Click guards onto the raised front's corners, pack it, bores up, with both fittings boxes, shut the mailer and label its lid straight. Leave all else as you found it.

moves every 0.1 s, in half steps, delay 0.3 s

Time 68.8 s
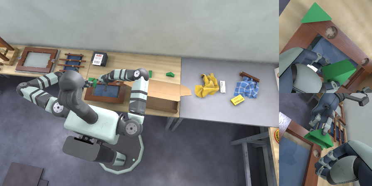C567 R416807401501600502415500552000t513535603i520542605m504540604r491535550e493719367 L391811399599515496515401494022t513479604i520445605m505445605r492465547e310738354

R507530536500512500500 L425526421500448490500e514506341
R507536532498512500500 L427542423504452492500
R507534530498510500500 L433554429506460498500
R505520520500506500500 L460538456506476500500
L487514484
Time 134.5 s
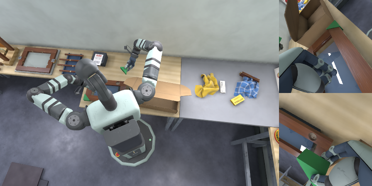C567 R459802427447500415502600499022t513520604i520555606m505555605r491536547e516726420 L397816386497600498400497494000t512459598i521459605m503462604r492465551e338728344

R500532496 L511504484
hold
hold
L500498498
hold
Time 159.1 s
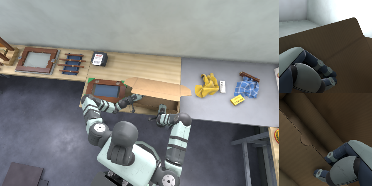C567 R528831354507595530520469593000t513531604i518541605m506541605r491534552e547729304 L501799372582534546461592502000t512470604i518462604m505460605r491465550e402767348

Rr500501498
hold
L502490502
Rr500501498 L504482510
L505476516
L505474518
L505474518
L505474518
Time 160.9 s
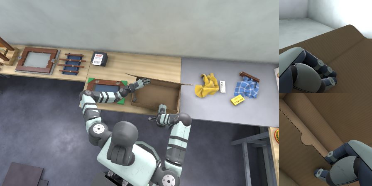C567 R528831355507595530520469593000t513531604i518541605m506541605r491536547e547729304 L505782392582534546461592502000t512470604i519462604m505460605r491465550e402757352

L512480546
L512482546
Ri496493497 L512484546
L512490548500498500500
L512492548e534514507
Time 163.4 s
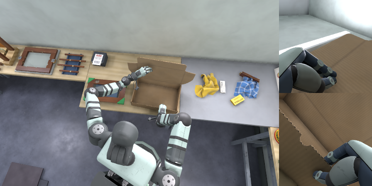C567 R528831355507595530520469593004t513527604i520543606m506544605r491536547e547729304 L509777408581534547461592501000t512469604i519463604m505461604r491464549e410756355

R498442492t500498500r500499504 L478498401r500500501
R498440490t500501500i500502501m499502500r500500503 L480498401
R500440492t500502500r500500502 L480500397e469510479
R500442492 L480502399
R500458494 L485500429
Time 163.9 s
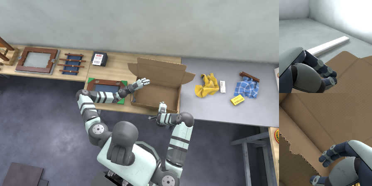C567 R528820353507595531520469593028t513518604i520559605m506558605r492534554e550720301 L503777380581534547461592501000t512470604i519463604m505460604r491465550e396753350

R500482496 L495498470
hold
R500500498
hold
hold
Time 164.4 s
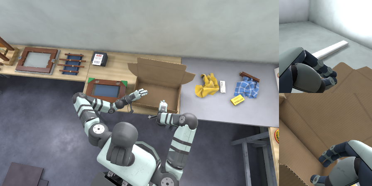C567 R528811353507595530520469593027t513520604i520559606m505559605r492534555e551713299 L500777366581534547461592501000t512470604i519463604m505460604r491465551e392755347

R500498496
hold
L500500496
hold
hold
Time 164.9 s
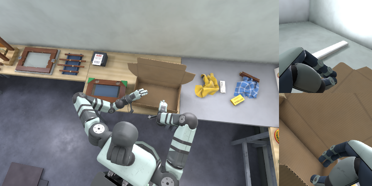C567 R527811352507595530520469593027t513520604i520559606m505559605r492534555e551713299 L500777366581534547461592501000t512470604i519462604m505460604r491465551e392755347

R483478477494496498500i500501500m500501500
R468460457488492496500t500496500i500504500m500504500 Lt500505501i502491503m501493502r500500501
R475466467492494496500t500493500i500507500m500508500 Lt500522503i504474505m501473505r500501503
Rt500490500i500510500m500510500 Lt501533501i504459502m500459502r500501504
Rt500489500i500511500m500511500 Lt501533498i501461498m499461498r500501504
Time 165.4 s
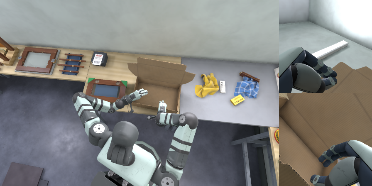C567 R524807348507596526517473595029t513519604i520560606m505560605r492534555e550709298 L500777366581534547461592501000t512471604i519461605m505459605r491465551e392755347

Rt500488500i500511500m500511500 Lt500522497i497476497
Rt500488500i500511500m500511500 Li497484496m500488497
Rt500488500i500511500m500511500 Lt500504499
R498498496t500489499i500508500m500511500
R498498496t500491499i500508499m500509500
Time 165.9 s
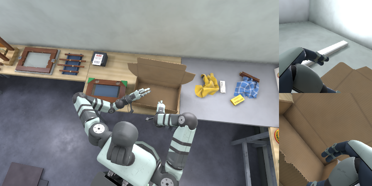C567 R523806347508596525516474595062t513502605i520577606m505577606r492534555e549708297 L500777366581534547461592501081t512509604i520415606m505412605r491466556e393755347

hold
Ri500503499
hold
hold
B501503503
B505512510
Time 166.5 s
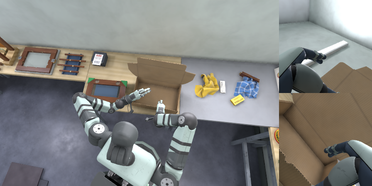C567 R523806347508596525516474595081t512490603i520588605m505589606r492534555e549708297 L500777366581534547461592501081t513510603i520411604m505410605r491466556e392755347

B510524521
B515536531
B518545539
B520551544
B521554547
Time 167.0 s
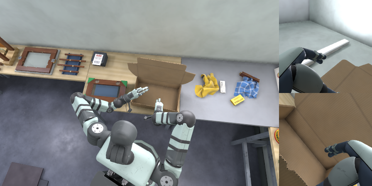C567 R518806352506596526513473595081t512490603i520589604m505589606r492534555e544708304 L494776369580534550460592501081t513510603i520411604m505410605r491466556e386755349

B521553546
B519548542
B516541536
B512531527
B508519517
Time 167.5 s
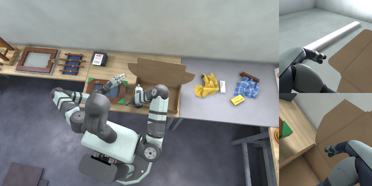C567 R476806384502596526496474596081t512490603i520589604m505589606r492534555e508708344 L449777398570534563461592493081t513510603i520411604m505410605r491466556e345755357

hold
hold
R488468458490492494500 L488512494507512518500 B500500500
R463442429477482485500 L460528498509522534500
R449444430471472479500 L436536501508526542500
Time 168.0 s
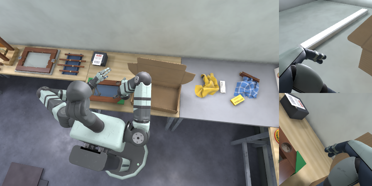C567 R458806394501596526489474596081t512490603i520589604m505589606r492534555e498707353 L431777405565534568462592490081t513510603i520411604m505410605r491466556e334755358

R454464446467464481500 L438538498506526542500
R469480465467458485500 L450538498504526544500
R479492481472454491500 L458538498500526546500
R484502493476450497500 L454538498496524546500
R480508497478448503500e544530510 L446540496492520544500
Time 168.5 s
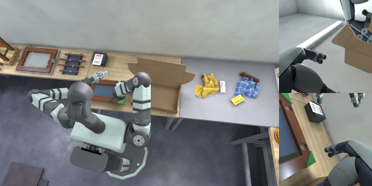C567 R451796380510599508469495595081t512490603i520589604m505589606r492534555e496695347 L420784404565548558438578505081t513510603i520411604m505410605r491466556e325745348

R480512499484448507500e543538514 L442542496488518545500
R482516503490446510500e537540515 L440542496482516545500
R488522508497446514500e533544515 L442544496478514543500
R493528516501448516500e531552517 L444546496474510541500
R497538528505450520500 L442548496470506539500
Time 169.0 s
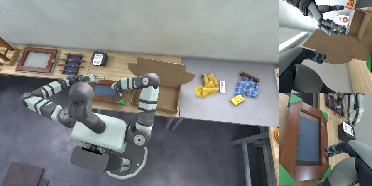C567 R445797377513599491430515570081t512490603i520589604m505589606r492534555e507699348 L406796404551575543414548518081t513510603i520411604m505410605r491466556e320739341

R502552540509452522500 L440550496465504537500
R506568558513456522500 L438552496461498534500
R513572568513466520500 L442546498461494528500
R510546544508480512500 L464528497475496517500
R504516512 L488508496
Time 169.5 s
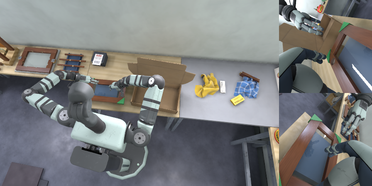C567 R442808385499600496403500525081t512490603i520589604m505589606r492534555e514719354 L387811402519597513403517517081t513510603i520411604m505410605r491466556e325737351

hold
hold
hold
hold
R502500502 L502500502
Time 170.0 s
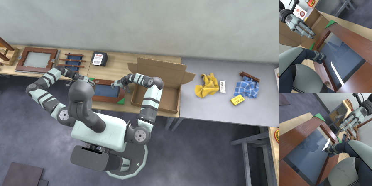C567 R443817394492600500401492512081t512490603i520589604m505589606r492534555e513726355 L380817401509600498401509512081t513510603i520411604m505410605r491466556e328737355

R502500502 L502500502
L502500500
hold
hold
R504520496 L506520492
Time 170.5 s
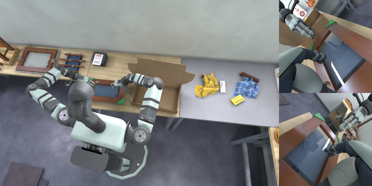C567 R443817394492600500401492512081t512490603i520589604m505589606r492534555e513726356 L380817402509600498401509512081t513510603i520411604m505410605r491466556e328737355

R508542496502500500500 L510542488
R508548494502498500500 L510550488e508524512
R506544496 L510546492
R504538496 L506538494
R502530496 L502530496
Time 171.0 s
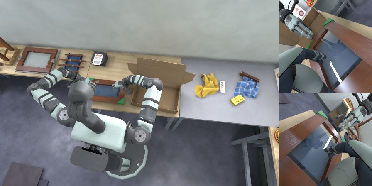C567 R444823394492600501401492512081t512490603i520589604m505589606r492534555e513729356 L381823401509600498401509512081t513510603i520411604m505410605r491466556e329738356

R502528496 L502528496
R502526498 L502526498
R500516498 L500516498
R500504498
hold
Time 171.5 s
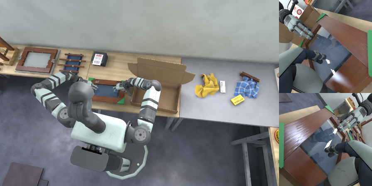C567 R444833393492600501401492511081t512490603i520589604m505589606r492534555e511738357 L382834400509600498401509512081t513511603i520411604m505410605r491466556e331743359

R502498496 L502498496
hold
hold
hold
R502498496 L500496496
hold
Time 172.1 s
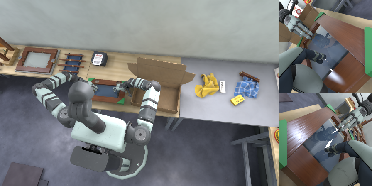C567 R444834393492600501401492511081t512490603i520589604m505589606r492534555e511739357 L382835400509600499401509512081t513511603i520411604m505410605r491466556e331743359

L502498496
hold
R500498498
R500500498
R500502498 L502500498
R502504498 L502502498
R502506496 L502504498
R502506496
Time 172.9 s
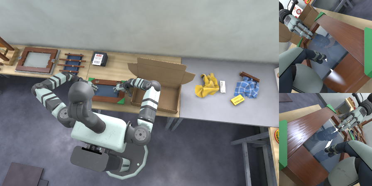C567 R444834393492600501401492511081t512490603i520589604m505589606r492534555e511739357 L382834400509600499401509512081t513511603i520411604m505410605r491466556e331743359

hold
L502504498
R500506498 Lm500500501
hold
Lt500498501
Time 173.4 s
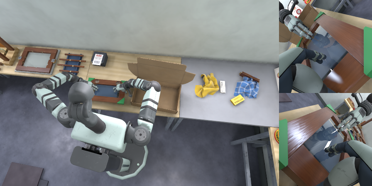C567 R444834393491600502401491511081t512490603i520589604m505590605r492534555e511739357 L382835400509600499401509512081t513511603i520411604m506410605r491466556e332744359

Rm500501500 Lm499501501
hold
Lt500497501
R502504496
Lt500497501
R502500496m500499501 L500500498
R502492496 L500492498
R502488496 L502488498m499502500
L502490498m500501500
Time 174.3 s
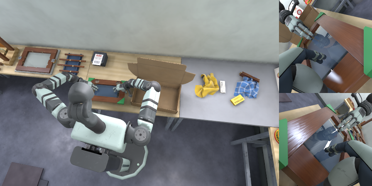C567 R444834393491600502401491511081t512490603i520589604m505591605r492534555e511740357 L382835400510600499401510513081t513511603i520411604m505410605r491466556e332744359

hold
Lm501499499
R502498498
R502496498t500508501i500497501m500497500 L502498498i500503501m500503500
R502494500500500502500t500509501i500495501m500495500 L502494498502498502500t499500500i500505501m500506500
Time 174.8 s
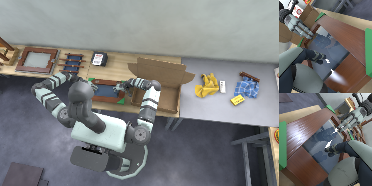C567 R444833393492600501401492511081t512490603i520589604m505590606r492534555e511738357 L382834400509600499401509512081t513510604i520411604m505411605r491466556e331743359

R502494500t500508501 L502492498t499500500
Rt500501501i500495500m500496500 Lt500501500i500505500m500505500
Ri500495500m500496500 Li500505500m500505500
Ri500495500m500496500 Li500505500m500505500
Rt500501500i500496500m500496500 Li500505500m500505500
Rt499500500i500496500m500496500 Li500505500m500505500
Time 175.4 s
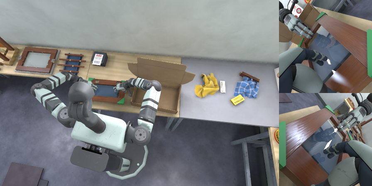C567 R445832393491600501401491511076t513495604i520582605m505584606r492534555e511738357 L382833400508600499401508512080t512510603i520418605m505418605r491466556e331742358

Ri500495500m500495500 Li500505500m500505500
Ri500495500m500495500 Li500505500m500505500
Rt500501500i500496500m500495500 Li500505500m500505500
Ri500495500m500495500 Li500505500m500505500
Ri500495500m500495500 Li500505500m500505500
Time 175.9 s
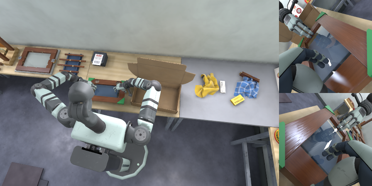C567 R445832393491600501401491511071t512493604i520575605m505578606r492534555e511738357 L382833400508600499401508512073t513510603i520425605m505425605r491466556e331742358

Ri500495500m500495500 Li500505500m500505500
Ri500495500m500495500 Li500505500m500505500
Ri500495500m500495500 Li500505500m500505500
Ri500495500m500495500 Li500505500m500505500
Ri500495500m500495500 Li500505500m500505500
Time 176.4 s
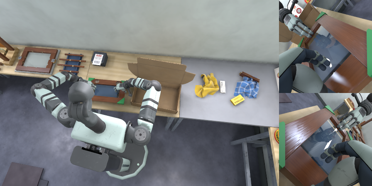C567 R445832393491600501401491511062t513494604i520567605m505569606r492534555e511738357 L382833400508600499401508512064t513510603i520434605m505433605r491466556e331743358

Ri500495500m500494500 Li500505500m500505500
Ri500495500m500494500 Li500505500m500505500
Ri500494500m500494500 Li500505500m500505500
R500500498i500494500m500494500 L502500498i500505500m500505500
R500502498i500494500m500494500 L502502498i500505500m500505500
